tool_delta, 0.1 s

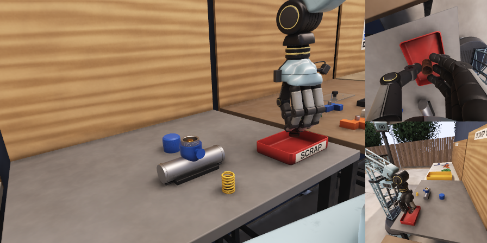R 298 243 692, 1 100 0, 22 0 -98, 25, tips 0 -23 176, 30 16 177, 0 26 179, -30 15 177. Camera 329, -3 30 95, 100 9 0

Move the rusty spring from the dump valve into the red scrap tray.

R499500501500500542485t500505498i500500500m500488496r500500500
